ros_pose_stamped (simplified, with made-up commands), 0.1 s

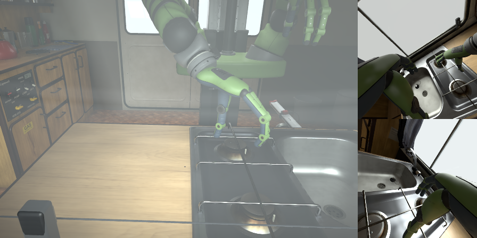R 852 -111 900, 13 19 -97, 69 68 23, 96, tips 15 -13 145, 23 98 144, 6 99 144. L 729 29 1098, 0 0 -100, -100 0 0, 118, tips 15 27 141, 23 -110 144, 6 -110 144. Camera 1331 -225 1146, -91 -2 -40, -3 100 2
right_pose: {position: {x: 0.8523, y: -0.1112, z: 0.9003}, orientation: {x: 0.382, y: 0.917, z: 0.113, w: 0.026}}
right_gripper: {position: 0.0957}
right_thumb: {thumb_x: 0.0152, thumb_y: -0.0126, thumb_z: 0.1449}
right_index: {index_x: 0.0232, index_y: 0.0978, index_z: 0.1440}
right_middle: {middle_x: 0.0061, middle_y: 0.0985, middle_z: 0.1440}
left_pose: {position: {x: 0.7287, y: 0.0293, z: 1.0981}, orientation: {x: 0.707, y: -0.707, z: -0.001, w: 0.000}}
left_gripper: {position: 0.1181}
left_thumb: {thumb_x: 0.0151, thumb_y: 0.0275, thumb_z: 0.1409}
left_index: {index_x: 0.0232, index_y: -0.1102, index_z: 0.1438}
left_middle: {middle_x: 0.0061, middle_y: -0.1103, middle_z: 0.1437}

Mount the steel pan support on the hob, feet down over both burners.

right_pose: {position: {x: 0.8091, y: -0.1194, z: 0.9408}, orientation: {x: 0.381, y: 0.917, z: 0.112, w: 0.025}}
right_gripper: {position: 0.1181}
right_thumb: {thumb_x: 0.0153, thumb_y: -0.0275, thumb_z: 0.1411}
right_index: {index_x: 0.0232, index_y: 0.1108, index_z: 0.1439}
right_middle: {middle_x: 0.0060, middle_y: 0.1104, middle_z: 0.1438}
left_pose: {position: {x: 0.7288, y: 0.0295, z: 1.0981}, orientation: {x: 0.707, y: -0.707, z: -0.001, w: 0.000}}
